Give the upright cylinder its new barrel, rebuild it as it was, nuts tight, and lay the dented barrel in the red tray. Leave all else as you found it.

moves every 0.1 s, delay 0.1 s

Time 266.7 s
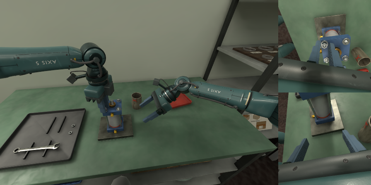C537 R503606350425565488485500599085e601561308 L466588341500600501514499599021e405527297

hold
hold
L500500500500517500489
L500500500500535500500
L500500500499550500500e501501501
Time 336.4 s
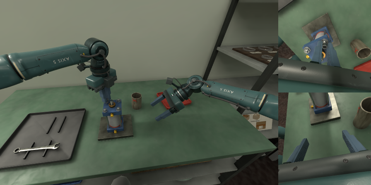C537 R516606353425565489485500599085e607561303 L464588354500600499554500584013e411535302

L498504503500563499500
L498503504500562499500
L499503504500563500500
L499503503500564500500
L500503502500563499500
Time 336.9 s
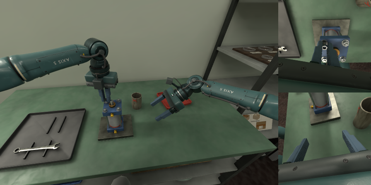C537 R516606353425565488485500599085e607561303 L464588354500600499597500476013e411537302

L500503502500562499500
L500502502500562499500
L500500500499563499500
L500499500499562499500
L499499501499562499500
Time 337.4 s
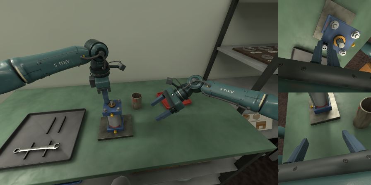C537 R516606352425565488485500599085e607561303 L464589354500600500521500402013e411539302

L499499501500563499500
L499499502500562499500
L499499503500562500500
L500499503500562500500
L500499503500562499500
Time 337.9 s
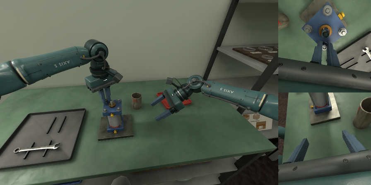C537 R516606353425565489485500599085e607561303 L464589354500600499421499439013e411540303

L500499504500563499500
L501499504501562499500
L502499504501558499500
L502499504501537499500
L502499504501515499500
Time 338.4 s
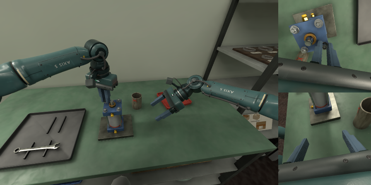C537 R517606353425565489485500599085e607561303 L463589354499600499408500540013e411540302

hold
hold
L500500501500500500500
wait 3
L500500500500500500500
hold
hold
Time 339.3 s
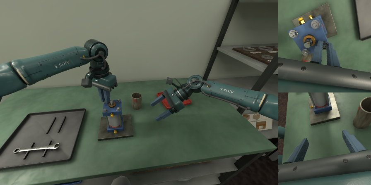C537 R516606352425565488485500599085e607561303 L463589354499600499411500546013e411541302

hold
L500500501501496500510
L501500502501482499508
L502499502501466500500
L502499502501452500500
L501499501501443501500
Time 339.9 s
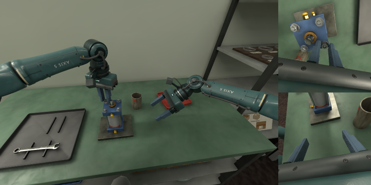C537 R516606352425565488485500599085e607561303 L464589354500600499403500523021e411541302

L500500500501439501500
L499500500501438501500
L500500500501438500500
L500500500501438500500
L500500500501438500500
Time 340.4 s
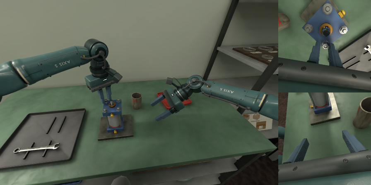C537 R516606352425565488485500599085e607561303 L464589354500600500434500425021e411540302

L499500500500438500500
L499500499500438500500
L500500499501438501500
L500500500501438501500e499495499
L500499500501438501500
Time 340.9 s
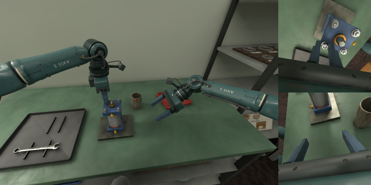C537 R516606352425565488485500599085e607561303 L463589354500600500539500408021e410540302

L500499500500438500500
L501500500500438500500
L500500500501437501500
L500500500501438501500
L500500500501438501500
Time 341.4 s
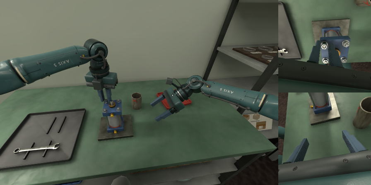C537 R516607352425565488485500599085e607561303 L464589354500600500600500495021e411539302

L500500500500438500500
L501500500500438500500
L500500500501438501500
L500500500501438501500
L500500500501442501500
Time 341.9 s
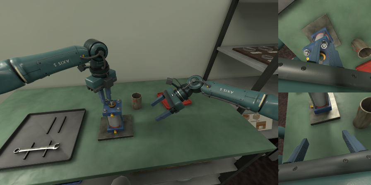C537 R516607352425565488485500599085e607561303 L464589354500600500548500588021e411539302

L500500500500463500500
L500500500500485500500
hold
L500500500
L500500500500504500489
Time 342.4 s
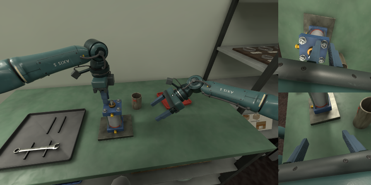C537 R516607352425565488485500599085e607561303 L464589354500600500493500600021e411538302

L500500500499518500500
L500500500499534500500
L500500501500549499500
L500500501500558499500
L500500502500562499500
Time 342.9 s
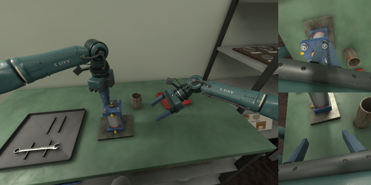C537 R516607352425565488485500599085e607561303 L464589354500600499536501593013e411539302

L500500502500563499500
L500500502500563499500
L501500502500562499500
L501500502500563499500
L501500502500562499500
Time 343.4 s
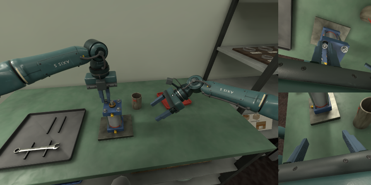C537 R516607352425565488485500599085e607561303 L463589354500600499600500508013e411540302

L501500502500563499500
L501500502500563499500
L502500502500563499500
L502500502500563498500
L502500502499563498500
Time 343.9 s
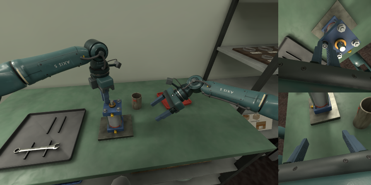C537 R516607352425565488485500599085e607561303 L463589354499600499551500414013e411540302

L502500502499563499500
L502500501500562499500
L502500501500563498500
L502500501499563499500
L502500501499563499500
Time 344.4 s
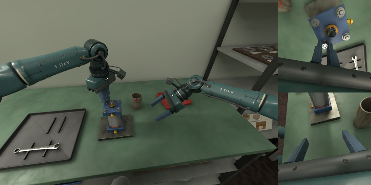C537 R516607352425565488485500599085e607561303 L463589354500600500445499417013e411541302

L502500501500563499500
L502500501500563499500
L502500500499563499500
L501500500499558499500
L501500500499538499500
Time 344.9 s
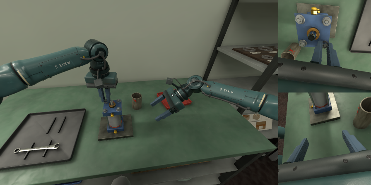C537 R516607352425565488485500599085e607561303 L463589354499600500401499514013e411541302

L501500501500515499500
hold
hold
L501499500500483500510
L501499500501465500508
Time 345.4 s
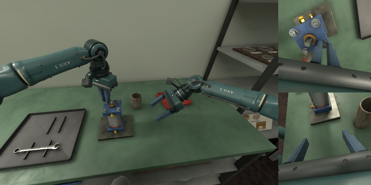C537 R516607352425565488485500599085e607561303 L464589354500600499411500546013e411542302

L501500500501451500500e501496501
L500500500501443501500
L499500500500438501500
L500500500501438500500
L500500500501438500500
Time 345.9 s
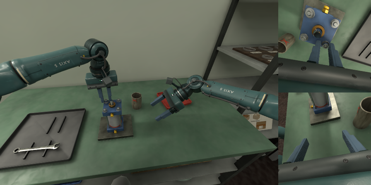C537 R516606352425565488485500599085e607560303 L464588354500600500407500462021e411540302

L500500500501437501500
L500500500500438501500
L500500500500439500500
L500500500501438500500
L499500500501438501500
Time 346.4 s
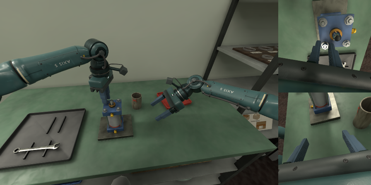C537 R516606352425565488485500599085e607560303 L464588354500600499494499400021e411540302

L500500500501438501500
L500500500501438501500
L500500500501437500500e501496501
L500500500501437500500
L500500500501438500500
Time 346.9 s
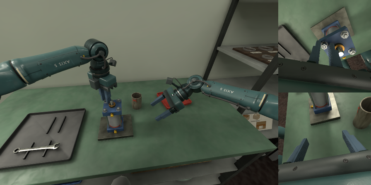C537 R516606352425565488485500599085e607560303 L464588354500600500587500451021e411539302

L500500500500438501500
L500500500500438501500
L500500500501438501500
L500500500501438500500
L500500500501438500500
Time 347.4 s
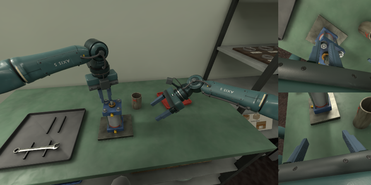C537 R516606352425565488485500599085e607560303 L464588354500600500582500558021e411538302

L500500500500438500500
L500500500500443501500
L500500500500464501500
L500500500500485500500
hold
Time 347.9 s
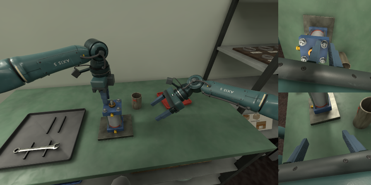C537 R516606352425565488485500599085e607560303 L464588354500600500498500600021e411538302

L500500500500500500500
L500500500500504500489
L500500500500517500500
L500500500500533500500
L500500501500548500500
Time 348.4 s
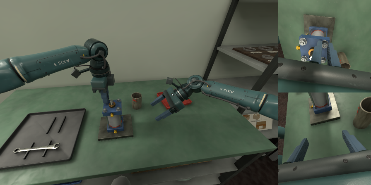C537 R516606352425565488485500599085e607560303 L464588354500600499505501600013e411538302

L500500501499557499500
L500500501499562499500
L500500502500563499500
L500500502500563499500
L501500502500562499500
